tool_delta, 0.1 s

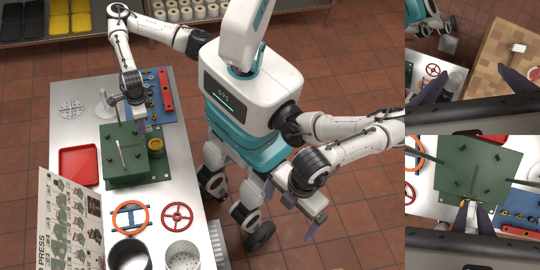R -214 1238 900, 0 100 0, -29 0 96, 21. L 232 971 427, 0 100 0, 64 0 -77, 128. Base. Camera 1409, 1 82 57, 100 -1 0

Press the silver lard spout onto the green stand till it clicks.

R501491527500500509492 L500500500 B500500500
